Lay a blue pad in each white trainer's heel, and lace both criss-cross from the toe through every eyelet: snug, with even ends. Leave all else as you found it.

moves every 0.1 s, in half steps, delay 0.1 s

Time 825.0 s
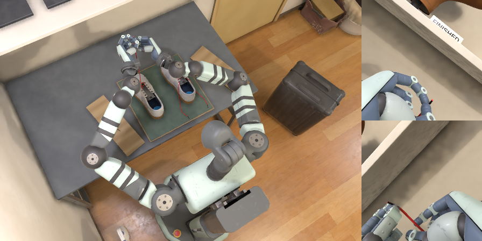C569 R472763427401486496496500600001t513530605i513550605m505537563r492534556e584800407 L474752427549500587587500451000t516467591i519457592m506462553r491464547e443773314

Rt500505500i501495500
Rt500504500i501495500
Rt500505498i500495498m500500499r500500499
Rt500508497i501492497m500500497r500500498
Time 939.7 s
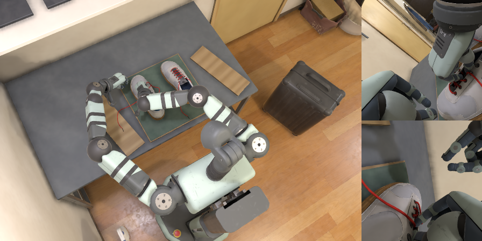C569 R480850417533588533436495577002t513529605i514550606m505537563r492534555e538780378 L457835418523595520438530427000t513469605i513452605m505464563r492466556e445783323

R506510505
R510512503
R509510502
R507506501
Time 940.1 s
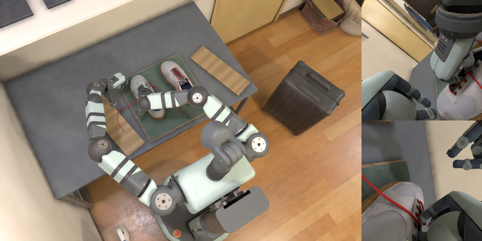C569 R481853418533588533436495577002t513529605i514550606m505537563r492534555e539781379 L457835418523595520438530427000t513469604i513452605m505464563r492466556e445783323

hold
R503500500
hold
Ri499500500
Rt500502500i500497500
Rt500506500i500494500
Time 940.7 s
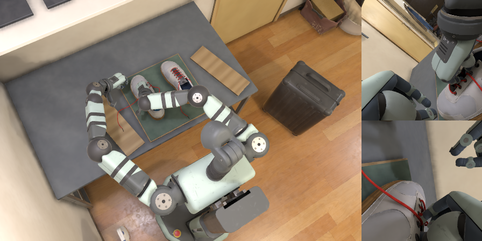C569 R481853419533588533436495577002t512529605i513550606m505537563r492534555e539782380 L457835418523595520438530427000t513469604i513452605m505464563r492466556e445783323

Ri501494500
Rt500506500i501493499
Rt500506500i501493498
R504498498496498505500t500506500
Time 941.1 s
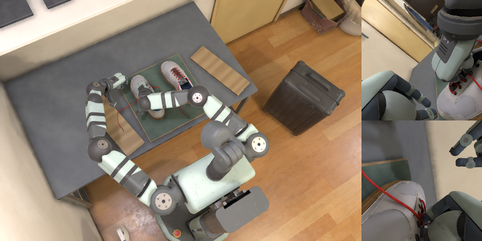C569 R481853419533588533436495577000t512534605i514545606m505537563r492534555e539782380 L457835418523595520438530427000t513469604i513452605m505464563r492466556e445783323

R504496498491496508500t501507499i501496499
R504492498484494516500t501509497i501492497m500500499r500500499
R504488495479492522500m500500497r500500498
R505486497477492528500
